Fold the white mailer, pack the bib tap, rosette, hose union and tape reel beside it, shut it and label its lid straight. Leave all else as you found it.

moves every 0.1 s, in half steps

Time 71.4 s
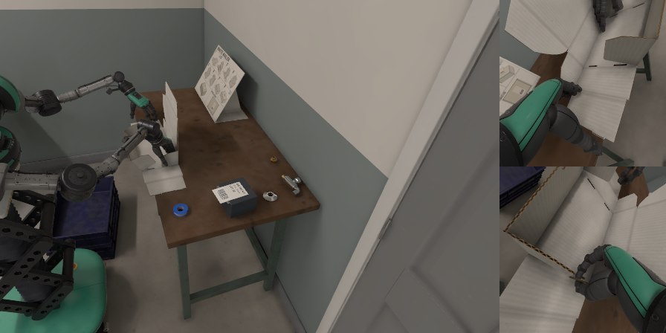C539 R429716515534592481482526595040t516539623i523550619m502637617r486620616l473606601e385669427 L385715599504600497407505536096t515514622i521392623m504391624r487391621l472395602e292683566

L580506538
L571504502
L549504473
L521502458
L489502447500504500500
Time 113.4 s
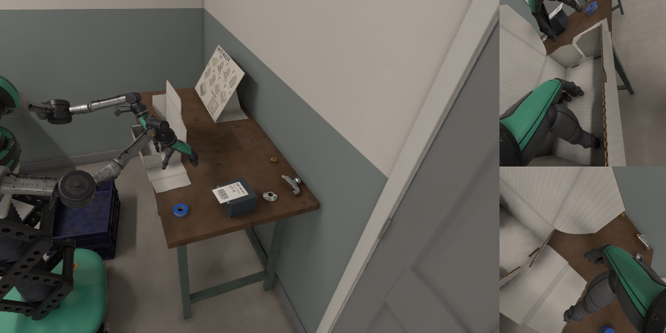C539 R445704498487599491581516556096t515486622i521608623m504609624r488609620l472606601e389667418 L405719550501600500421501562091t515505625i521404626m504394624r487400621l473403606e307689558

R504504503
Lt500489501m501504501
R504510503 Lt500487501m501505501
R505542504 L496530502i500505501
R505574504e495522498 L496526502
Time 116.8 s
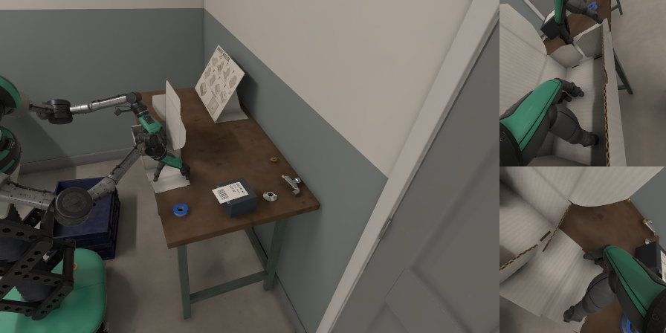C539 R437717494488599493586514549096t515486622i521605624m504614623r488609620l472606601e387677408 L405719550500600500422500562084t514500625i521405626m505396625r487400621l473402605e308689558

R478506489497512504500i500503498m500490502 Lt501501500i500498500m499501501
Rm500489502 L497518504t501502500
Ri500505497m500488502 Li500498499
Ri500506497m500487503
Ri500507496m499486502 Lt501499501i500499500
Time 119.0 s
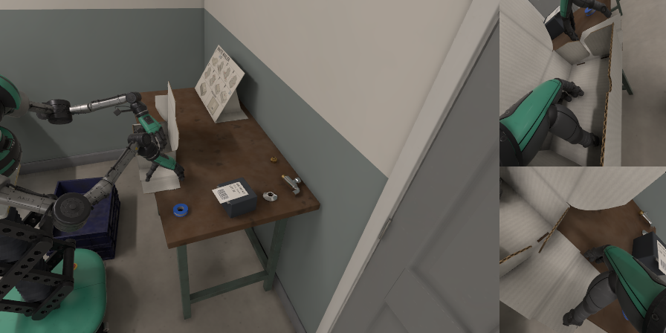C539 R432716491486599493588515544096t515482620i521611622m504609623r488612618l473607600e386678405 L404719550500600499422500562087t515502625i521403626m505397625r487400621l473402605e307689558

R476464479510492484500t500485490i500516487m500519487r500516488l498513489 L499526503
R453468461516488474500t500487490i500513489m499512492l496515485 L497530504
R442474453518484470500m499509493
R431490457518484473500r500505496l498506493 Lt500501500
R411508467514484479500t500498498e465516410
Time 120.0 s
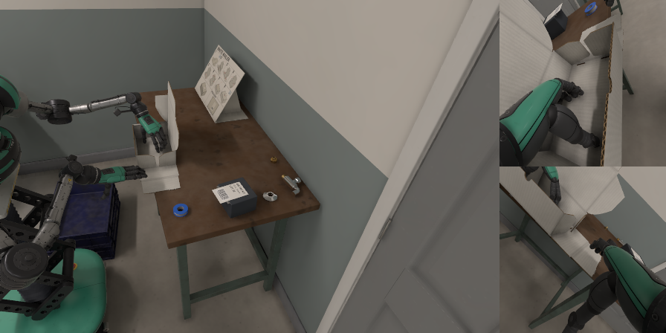C539 R396717473525595518576469557096t515463606i522629607m504630608r488631605l469625583e371686366 L405719550501600500422500562088t515503625i521401626m505399624r487400621l473402605e307689558

R435554475511528486500
R451562487510530484500
R475570499510524484500
R495582507508518485500e467538519 Lt501500500
R507590510506512486500e477530521 Lt500501500m499499501
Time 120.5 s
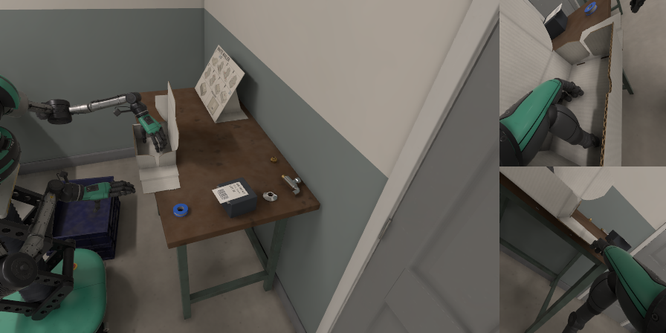C539 R388732471540590519581456538096t515463606i521629607m504630608r488631605l469625583e359698367 L405719550500600500422500562088t515503625i521402626m505398624r487400621l473402605e307689558

R513580511503508489500
R519554511503506492500 Li500499500
R527526513 Lm499498501
R537514515 Lt500501500
R548506518
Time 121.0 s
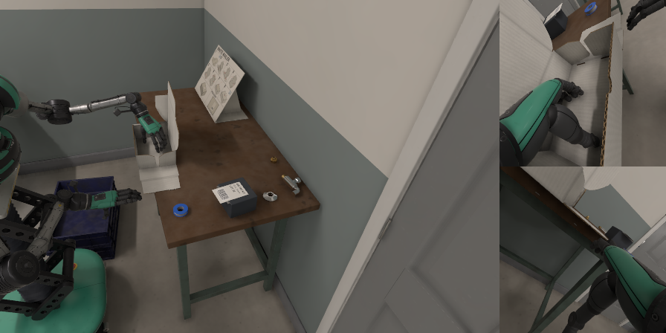C539 R394744473547586520580449533096t515463606i521629607m504630608r488631605l469625583e357701371 L405719550501600500422500562088t515503625i521401626m505398624r487400621l473402605e307689558

R556504521 Lt501500500i500501500
R549502517 Lt500499500m499499501
R528502510 Li500501500
R510502506
hold
Lt501500500
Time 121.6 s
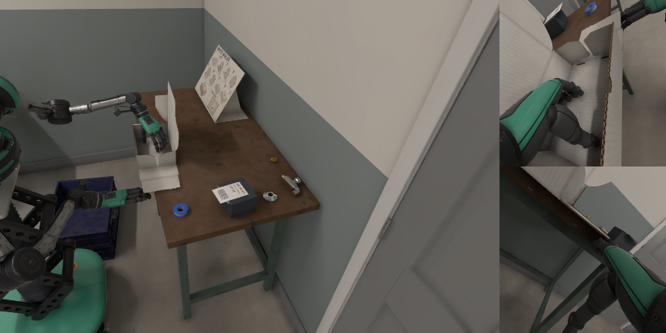C539 R401745476546586520580450533096t515463606i521629607m504630608r488631605l469625583e359701374 L405719550501600500422500562088t515503625i521402626m505398624r487400621l473402605e307689558

R504498503t500503502i500498503m500498503r500497503l501497503 Lt500501500
R506488499500500500500t500508507i500492507m500492507r500491507l502493508 Li500499500
R512474496t500512509i500489510m500488510r500488510l502491510e512488492 Lm499498501
R513464498499500498500t500510508i500488509m500487509r500488509l502492508e514486493
R513456503t500508505i500487508m500488508r500488508l501490508e513488495
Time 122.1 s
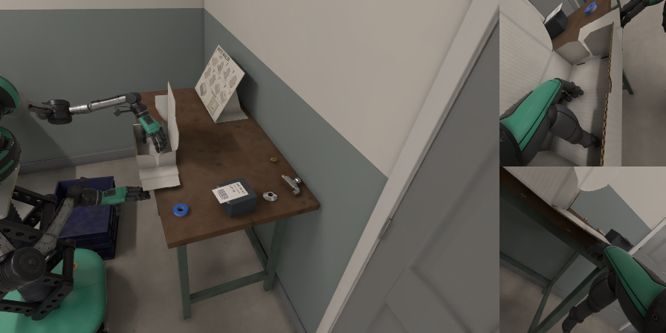C539 R402740475547586520579449533096t515474615i521619616m504618618r488619614l472616593e361699372 L405719550501600500422500562088t515503625i521401626m505398624r487400621l473402605e307689558

R511448508502502499500i500486508m500488507r500487507l500489508e512492501 Lt501500500i500501500m499499501
R506438512507506501500t500504502i500489506m500489505r500488505l500490507e510494506 Lt500499500
R503432519508506503500t500504502i500489504m500488502r500489502l500490507e511498512
R502428521505502502500t500506504i500489502m500489500r500489501l501492505e514496515
R505430518499488503500t500508504i500490500m500489499r500488500e524480499 Lt500501500
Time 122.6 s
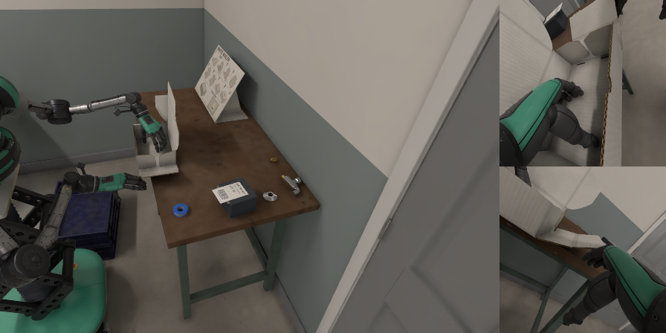C539 R403723478548585523580447529096t515483621i521597626m504595625r488598622l472599605e363698374 L405719550500600500422500562088t515503625i521402626m505398624r487400621l473402605e307689558

R507430514494472505500t500509504i500489500m500495500r500489500l500494503 Lm499499501
R511432517488462508500t500512503i500496500m500495500r500495500l500496502
R513436525488460508500t500511501i500496500r500497500l500496502
R514446531491458505500t500511500l500496502 Li500499500
R518456536495458503500t500503501m500499500
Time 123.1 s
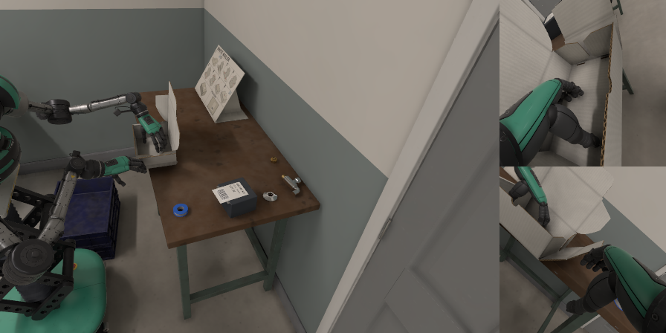C539 R404707483535589530568454557073t515500624i521587625m504588625r488589621l472592608e372688370 L405719550501600500422500562088t515503625i521402626m505398624r487400621l473402605e307689558

R522466538496458502500t501513501i500494500m500496500
R525472544498458501500t501523500i499489500m500494499
R526476545498458501500t501526498i499488499m500493499e535452507 Lt501500500i500501500
R525476548499458503500t500494499i500508500m500504500
R524478551499458503500i501514500
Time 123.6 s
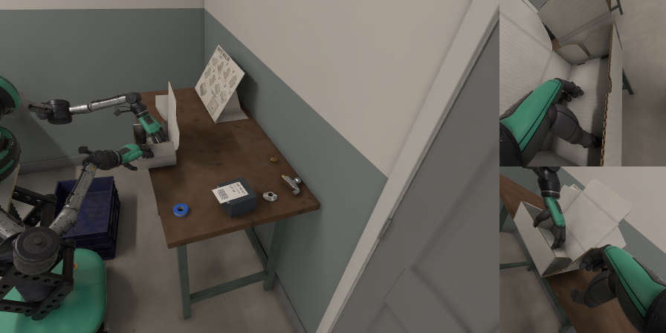C539 R409699494522589539543455578054t516515625i520582626m504585625r488589621l472591608e380676371 L405719550501600500422500562088t515503625i521402626m505398624r487400621l473402605e307689558

R522480556497458504500t499484500i501516500
R520486557495460503500i501510499
R519494560493460504500 Lt500501500
R519506558488460504500i501503499
R519514558486460503500 Li500499500
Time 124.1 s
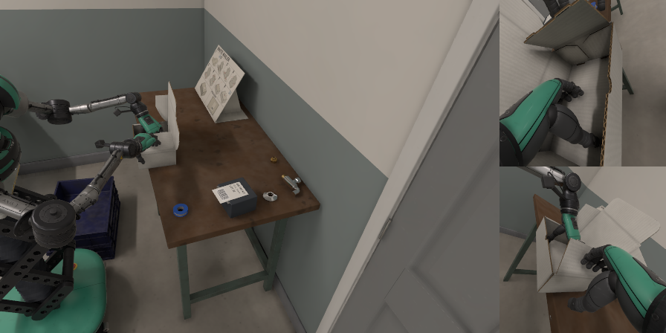C539 R413697507507592539514461591070t515505625i521590625m504589625r488589621l472591608e389664383 L405719550501600500422500562088t515503625i521402626m505399624r487400621l473402605e307689558

R515528555483462502500i500503500
R516538553481462503500i500503500
R517544541478462500500 Lt500499500i500501500
R520544530477464498500i500499500
R523544518476466497500i500497501 Lt500498500
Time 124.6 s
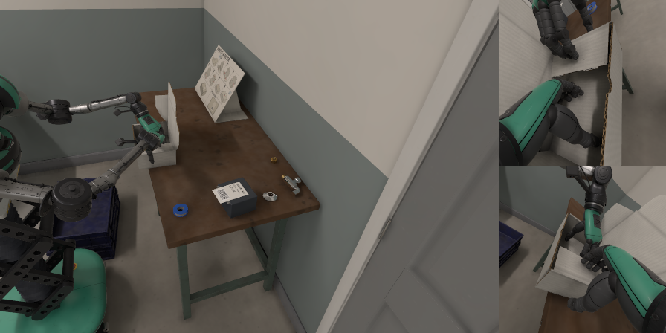C539 R416705516496597523484477596071t515505625i521592625m504589625r488589621l472591608e391664405 L405719550501600500422500562088t515503625i521402626m505398624r487400621l473402605e307689558

R525540510478468496500i500496501 Lt500499500
R519528506485478497500i500497500m499500501
Lt500501500
hold
R507504501497502499500m500499501
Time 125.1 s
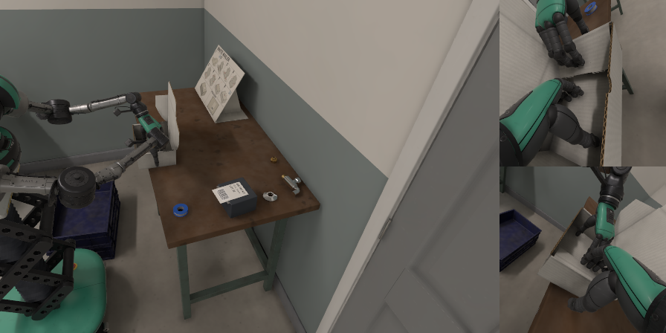C539 R418709517496599514471485595070t515505625i521589625m504590625r488589621l472591608e390664416 L405719550501600500422500562088t515503625i521402626m505398624r487400621l473402605e307689558

hold
R510508502496504493500t500504500m500499500r500495500l500493501 Li500499500
R518512504493506479500m500500499 Lt500502500
R525514505492508468500t500504500r500495500l500494500
R524514508491508464500t500504500r499500500l500496500 Lt500501500
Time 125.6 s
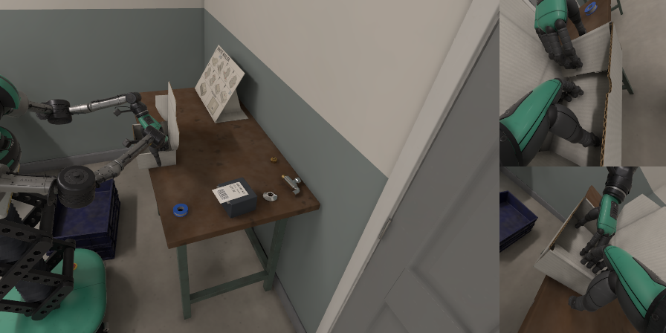C539 R422711517511599510473493596067t515509625i522590625m504590625r488585621l472583609e391662415 L405719550500600500422500562088t515503625i521401626m505398624r487400621l473402605e307689558

R520516508492506468500r500501500l500496500 Lt500499500i500502500
R516518510497504472500t500504499r500501500l500495500 Lt500496500i500503500m499500501
R514520509501502475500t500503499
R512520510504502478500t500504500l500496500e502496490 Lt500497500
R511522508505500479500t500504500l500495500e503496489 Lt500499500i500499500
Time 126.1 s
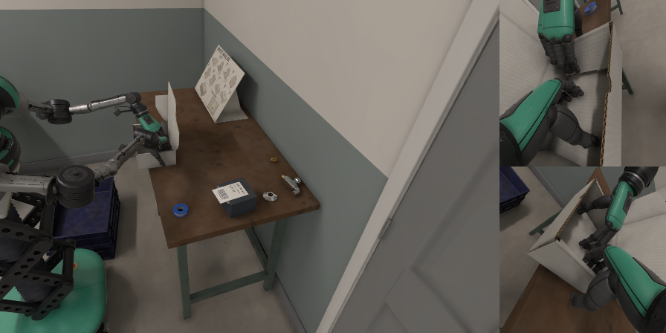C539 R425714518534594509475500597061t515514624i521590625m504590625r488586621l472577609e391660413 L405719550500600500422500562087t515503625i521404626m505398624r487400621l473402605e307689558

R510522506505500479500t500504500l500495500e502500490
R505520506502500483500t500503500l500495500 Lt500500501
Rt500503500l501495500 Li500499500
Rt500503500l501495500 Lt500501500
Rl500495500 Lt500499500
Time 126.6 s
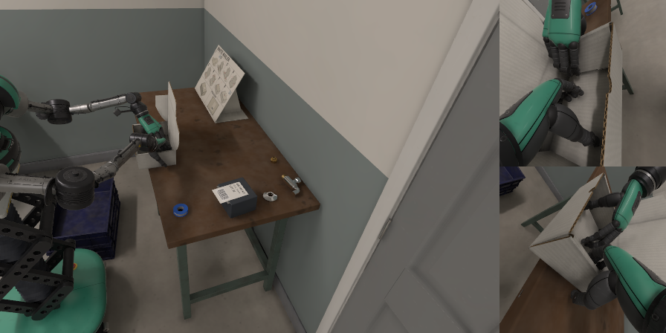C539 R426716519543590511475500597056t515519624i521590625m504590625r488586621l472570609e392660412 L405719550500600500422500562088t515503625i521402626m505398624r487400621l473402605e307688557

Rt500502500l500501500 Lt500495500i500502500m499501501
Rt500502500l500501500
R504504503500500500500t500502500 Lt500496500
R504504503t500502500 Lt500498500m499501501
Lt500499500i500499500m499500501
Rt500502500
Lt500500501
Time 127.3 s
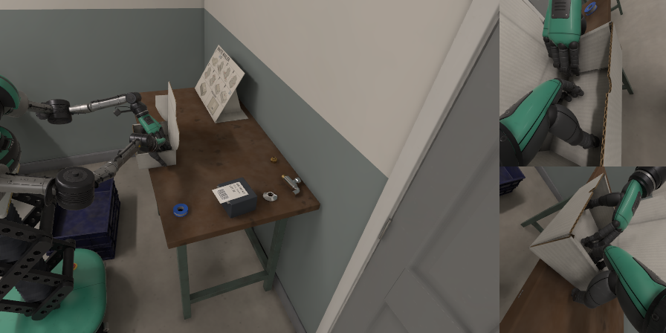C539 R426716519543590511475500597053t516522624i521590625m504590625r488586621l472570609e392660412 L405719550500600500422500562088t515503624i521403625m505398624r487400621l473402605e307688558

Rt499502500 Lt500501500i500499500
hold
Rt500502500
hold
hold
R504504500t500501500
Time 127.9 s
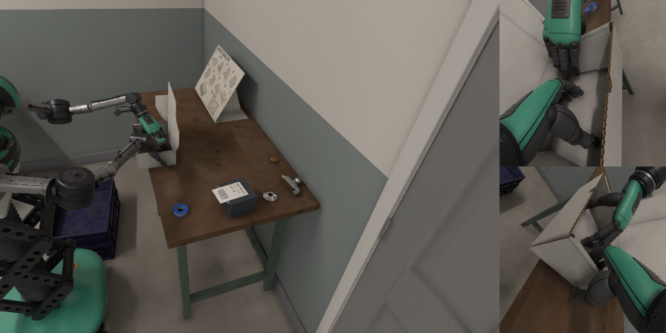C539 R426716519543590511475500597050t515525624i521590625m504590625r488586621l472570609e392660412 L405719550500600500422500562088t515503625i521402626m505398624r487400621l473402605e307688557

R506504499t500501500
R507504496t500501500
R507504496t500501500
R507504496i500496500m500499500r500499500l500515500 Lt500501500
R507504496t500504499i500494500m500498500
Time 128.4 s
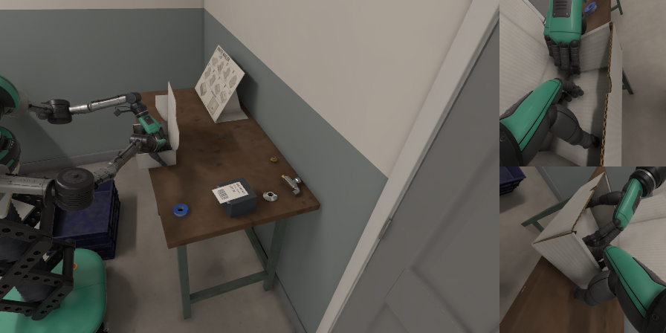C539 R427716518543590511475500597048t515527624i521590625m504590625r488585621l472580610e392660411 L405719550500600500422500562088t515503625i521402626m505398624r487400621l473402605e307688558

R505504497l501510499
R505502497m500498500r500499500
R505502497i499495500m500498500l500501500
R504502495t500501500l499500500
R504502495t500502500i500494501r500499500 Li500499500
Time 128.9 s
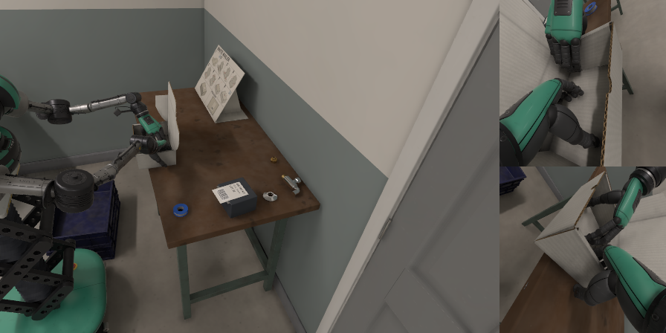C539 R427716516543590511475500597042t516530623i521587625m504587625r488584621l472585609e392660409 L405719550500600500422500562088t515503625i521402626m505398624r487400621l473402605e307688557

R507502496t500503499m500498500l500501500
R505502497t500504499i500493500r500499500l501500500
Rt500504499m500498500
Rt500504499i499492500m500497500r500498500l500499500
Rt500504499i500491500
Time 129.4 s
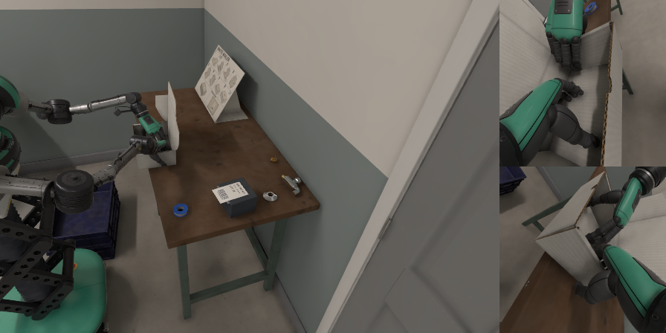C539 R427716516543590511475500597037t516535622i521587625m504586625r488584622l473585609e392660409 L405719550500600500422500562089t515503625i521401626m505398624r487400621l473402605e307688557

Rt501505499i500490500m500497500r500498500
Rt501505499m500497500r500498500
Rt501505498i499489499m500496499r500498500
Rt500505498i499488499m500495499r500498500
Rt500505498i500488499r500497500
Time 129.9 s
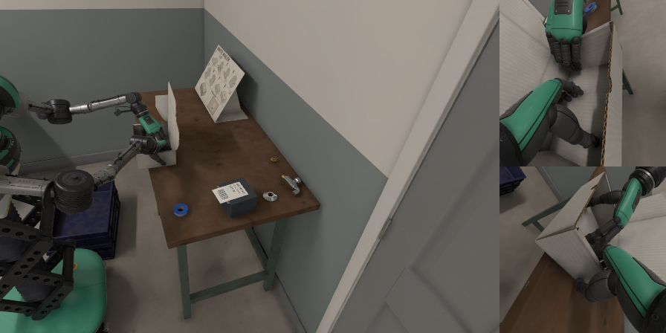C539 R427716516543590511475500597026t517543620i521584625m504584625r488582622l473585609e392660409 L405719550500600500422500562089t515503625i521401626m505398624r487400621l473402605e307688557

Rt500504499i500488499m500495500l500499500
Rt500504499i500487499r500497500
Rt500505498i499486499m500495499
Rt501506498i499485499m500494499r500497500
Rt501507497r500497499l500499500
Rt501509496i500485498m500494499r500496499
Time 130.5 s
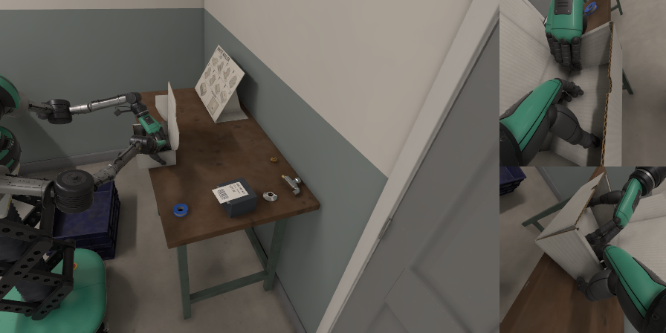C539 R427716516543590511475500597024t516544620i521583625m504583625r488580622l473584609e392660409 L405719550500600500422500562089t515503625i521401626m505398624r487400621l473402605e307688557

Rt501510496i500484498m501493499
Rt501511495i500483498l500499500
Rt501512495i500483498
Rt501513494i500482498m500492499
Rt501513494i499482498r500496500l500499500
